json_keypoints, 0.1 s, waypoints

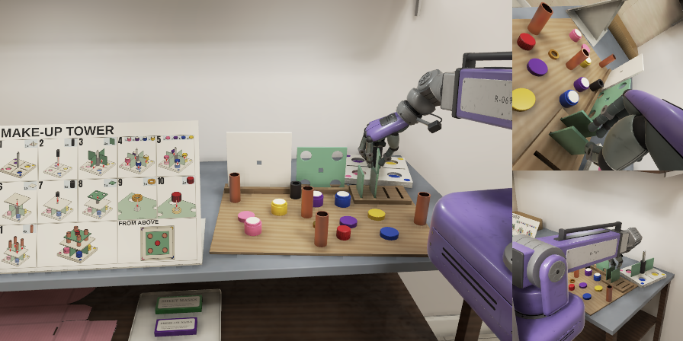R 623 71 109, 24 -5 -97, 18 98 0, 14, tips 15 33 121, 24 62 123, 6 63 123, -9 31 78, -18 32 70. Base. Camera -376 524 538, 91 -13 -39, -14 -99 -1
{"arm": {"points": [594.2, 76.4, 225.8, 619.7, 54.2, 109.4, 625.9, 87.7, 109.4], "thumb": [14.7, 33.3, 121.5], "index": [23.7, 62.2, 122.5], "middle": [6.3, 62.5, 122.9], "ring": [-9.0, 31.0, 78.1], "little": [-18.3, 32.2, 69.9]}, "base": [0.0, 0.0, 0.000]}

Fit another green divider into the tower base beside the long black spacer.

{"arm": {"points": [594.3, 76.5, 207.9, 619.7, 54.1, 91.4, 625.9, 87.9, 91.4], "thumb": [14.8, 33.5, 121.3], "middle": [6.0, 62.7, 122.9], "ring": [-9.1, 30.9, 77.0], "little": [-18.2, 31.9, 70.2]}}
